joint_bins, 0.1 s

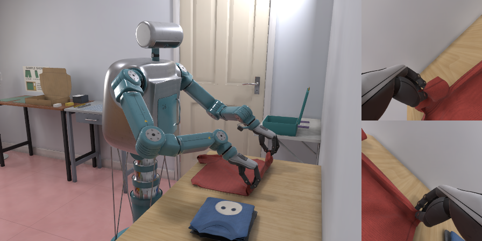R joints 51 34 -66 95 10 -63 66, 579 -160 43, 18 0 -98, 98 0 18, 0, tips 16 43 122, 25 54 125, 5 54 124. L joints 49 24 -52 93 10 -70 52, 604 135 84, 18 0 -98, -98 0 -18, 0, tips 13 -43 122, 25 -53 124, 5 -57 125. Torso joints 290. Base. Camera 799 -1299 580, -40 88 -24, 91 42 0

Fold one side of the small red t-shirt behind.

124 130 128 133 120 127 132 0 128 128 128 128 128 128 128 128 128 122 132 127 139 121 126 133 0 128 128 128 128 128 128 128 128 128 128 128 128 128
